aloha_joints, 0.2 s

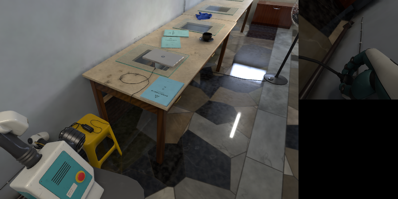R joints 56 10 66 44 -74 -89, 674 -228 342, 26 -7 -96, 26 97 0, 20, tips 16 27 124, 24 59 125, 7 64 125, -10 40 57, -21 40 52. Torso joints 22. Base. Camera -403 222 1579, 24 -72 -65, -95 -30 -2
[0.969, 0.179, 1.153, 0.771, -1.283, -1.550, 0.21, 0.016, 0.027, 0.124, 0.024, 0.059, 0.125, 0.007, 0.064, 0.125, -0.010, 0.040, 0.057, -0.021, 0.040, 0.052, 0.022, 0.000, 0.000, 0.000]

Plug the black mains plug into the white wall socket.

[1.005, 0.181, 1.106, 0.774, -1.295, -1.552, 0.05, 0.017, 0.055, 0.114, 0.021, 0.045, 0.119, 0.006, 0.050, 0.119, -0.010, 0.041, 0.057, -0.021, 0.041, 0.051, 0.022, 0.000, 0.000, 0.000]
